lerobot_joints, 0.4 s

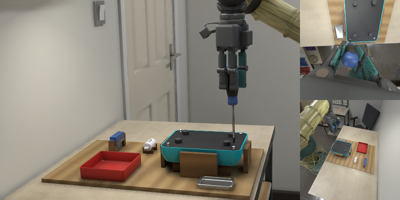R joints 121 20 92 113 -59 -90 -64, 506 112 1120, 0 0 -100, -39 -92 0, 31. Torso joints 527. Base. Camera 395 1362 1339, 25 -95 -20, -97 -25 -4
{"j1.pos": 120.5, "j2.pos": 20.5, "j3.pos": 91.9, "j4.pos": 112.7, "j5.pos": -58.5, "j6.pos": -90.1, "j7.pos": -64.5, "grip.pos": 27, "t1.pos": 526.7, "forward.pos": 0.0, "left.pos": 0.0, "turn_left.pos": 0.0}

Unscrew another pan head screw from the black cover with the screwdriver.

{"j1.pos": 129.0, "j2.pos": 20.3, "j3.pos": 83.3, "j4.pos": 112.7, "j5.pos": -53.2, "j6.pos": -83.1, "j7.pos": -17.6, "grip.pos": 20, "t1.pos": 526.8, "forward.pos": 0.0, "left.pos": 0.0, "turn_left.pos": 0.0}
